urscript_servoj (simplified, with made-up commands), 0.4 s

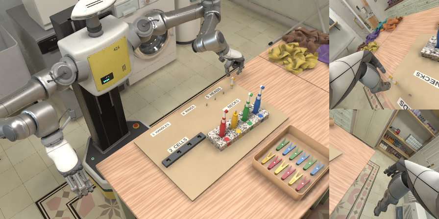R joints 47 95 -19 100 -95 82 -149, 553 -453 249, 0 0 -100, 98 -17 0, 104, tips 9 -10 133, 25 112 135, 7 113 135, -11 113 131. L joints 55 85 -51 136 62 -108 119, 533 417 112, 0 0 -100, -50 -87 0, 18, tips 15 -26 134, 16 -74 135, 7 -47 80, -11 -44 71. Torso joints 618. Base. Camera 1128 -572 1076, -51 45 -73, 70 71 -6
right: servoj([0.8239, 1.6645, -0.3346, 1.7492, -1.6627, 1.4304, -2.5941])
right: rq_move(0)
right: set_thumb([0.009, -0.010, 0.133])
right: set_index([0.025, 0.112, 0.135])
right: set_middle([0.007, 0.113, 0.135])
right: set_ring([-0.011, 0.113, 0.131])
left: servoj([0.9645, 1.4841, -0.8820, 2.3655, 1.0797, -1.8834, 2.0782])
left: rq_move(210)
left: set_thumb([0.015, -0.026, 0.134])
left: set_index([0.016, -0.074, 0.135])
left: set_middle([0.007, -0.047, 0.080])
left: set_ring([-0.011, -0.044, 0.071])
set_torso([0.618])
set_base([0.000, 0.000, 0.0000])

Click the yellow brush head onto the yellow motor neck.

left: servoj([0.9478, 1.4763, -0.8929, 2.3630, 1.0557, -1.8726, 2.0833])
left: rq_move(212)
left: set_thumb([0.014, -0.027, 0.134])
set_base([0.000, 0.000, 0.0001])
